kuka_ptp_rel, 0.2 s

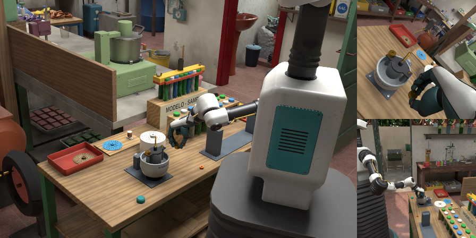R joints -30 64 119 21 -49 56, 368 -430 138, 1 -1 -100, 97 -24 1, 13, tips 15 32 124, 23 63 125, 6 58 125, -10 42 56, -22 42 51. Torso joints 447. Base. Camera 44 845 881, 22 -87 -43, -96 -28 6

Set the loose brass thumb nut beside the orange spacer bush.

PTP_REL {A1 -0.18, A2 -11.11, A3 -2.86, A4 -10.08, A5 -4.89, A6 5.31}
GRIP(0.3)
SET_middle({middle_x 0.2, middle_y 0.9, middle_z 0.7})
SET_ring({ring_x 0.2, ring_y 0.8, ring_z -1.0})
